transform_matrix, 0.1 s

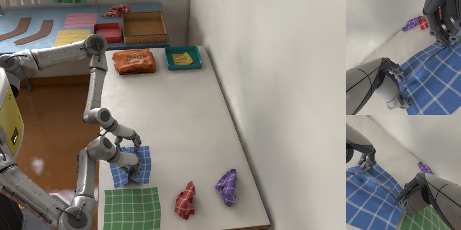R 566 -101 53, -1 0 -100, 100 10 -1, 0, tips 18 46 133, 26 57 135, 6 56 135, -11 52 132. L 560 66 21, -1 0 -100, -100 5 1, 56, tips 13 -15 134, 25 -87 136, 7 -87 135, -11 -87 132. Base. Camera 588 -1083 1288, 12 73 -68, 99 -14 2
right matrix: -0.096 0.995 -0.006 0.566 0.995 0.096 -0.004 -0.101 -0.003 -0.006 -1.000 0.053; gripper: 0.000; thumb: 0.018 0.046 0.133; index: 0.026 0.057 0.135; middle: 0.006 0.056 0.135; ring: -0.011 0.052 0.132
left matrix: -0.048 -0.999 -0.008 0.560 -0.999 0.048 0.000 0.066 0.000 0.008 -1.000 0.021; gripper: 0.056; thumb: 0.013 -0.015 0.134; index: 0.025 -0.087 0.136; middle: 0.007 -0.087 0.135; ring: -0.011 -0.087 0.132
base: 0.000 0.000 0.000

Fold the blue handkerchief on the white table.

right matrix: -0.096 0.995 -0.005 0.566 0.995 0.096 -0.004 -0.101 -0.003 -0.006 -1.000 0.053; thumb: 0.020 0.063 0.126; index: 0.023 0.045 0.130; middle: 0.006 0.050 0.132
left matrix: -0.047 -0.999 -0.007 0.560 -0.999 0.047 -0.001 0.067 0.001 0.007 -1.000 0.019; thumb: 0.013 -0.016 0.134; index: 0.024 -0.086 0.135; middle: 0.007 -0.087 0.136; ring: -0.012 -0.087 0.131
